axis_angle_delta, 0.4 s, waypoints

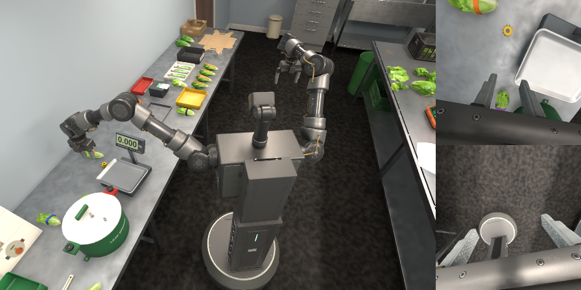R 565 -285 363, 0 0 -100, 0 -100 0, 110. L 231 819 183, 0 0 -100, -34 -94 0, 40. Base. Camera -646 267 1146, 68 -9 -73, -11 -99 2

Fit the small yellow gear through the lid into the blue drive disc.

right position: 0.0 0.0 0.0
left position: 7.7 0.1 -6.8; rotation: 0.00 -0.02 -1.00 11.5; gripper: 4.3
base: 0.0 0.0 0.0
